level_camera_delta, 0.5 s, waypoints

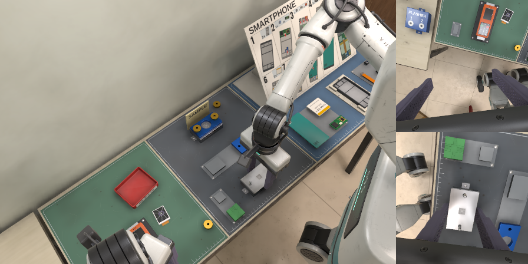R 117 910 461, 0 100 0, -63 0 78, 58. L -127 708 116, 0 100 0, 48 0 87, 128. Base. Camera 1743, -5 83 56, 100 6 0

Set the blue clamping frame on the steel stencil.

R500496500500499500515 L501499500 B500500500
